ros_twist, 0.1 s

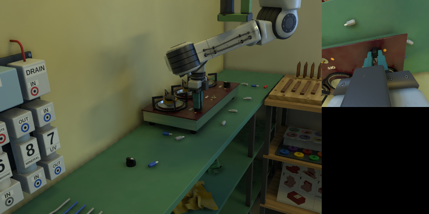R 654 -27 113, 0 0 -100, 1 100 0, 17. Base. Camera 54 1236 658, 50 -79 -37, -86 -52 -6

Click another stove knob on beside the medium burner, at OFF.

twist: {linear: {x: 0.000, y: 0.000, z: 0.000}, angular: {x: 0.00, y: 0.00, z: 0.00}}
gripper: {position: 0.021}
cmd_vel: {linear: {x: 0.000, y: 0.000}, angular: {z: 0.00}}
